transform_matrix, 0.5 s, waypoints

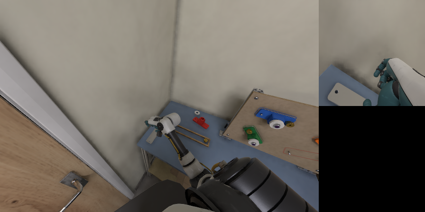R 480 -224 919, 19 6 -98, 86 47 19, 35, tips 16 12 110, 16 81 111, 6 44 74, -10 41 66, -21 39 59. Base. Head -30 42. Camera 65 -45 1544, 64 -37 -67, -50 -87 0
matrix: -0.474 0.861 0.186 0.480 0.880 0.472 0.059 -0.224 -0.037 0.191 -0.981 0.919; gripper: 0.035; thumb: 0.016 0.012 0.110; index: 0.016 0.081 0.111; middle: 0.006 0.044 0.074; ring: -0.010 0.041 0.066; little: -0.021 0.039 0.059
base: 0.000 0.000 0.000
head: -0.521 0.732

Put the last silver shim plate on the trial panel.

matrix: -0.499 0.867 0.001 0.478 0.867 0.499 -0.002 -0.228 -0.002 0.000 -1.000 0.895; ring: -0.010 0.040 0.067; little: -0.021 0.039 0.060
